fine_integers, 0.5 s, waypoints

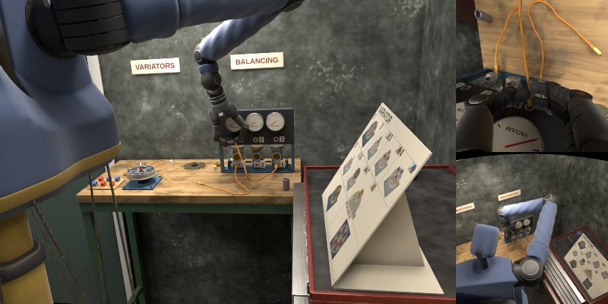R 790 -155 139, 21 -19 -96, -36 90 -26, 0, tips 0 -13 161, 15 4 160, -15 10 161. Base. Camera -548 -873 579, 83 47 -30, 47 -88 -7
79048,-15476,13946,-5881,28900,-3442,0,0,-1339,16051,1517,413,15989,-1517,1001,16150,0,0,0

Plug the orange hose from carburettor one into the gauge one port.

80433,-14834,14356,-5881,28891,-3430,31,0,1254,14048,1517,-1386,14691,-1517,-1309,14649,-3,-3,2
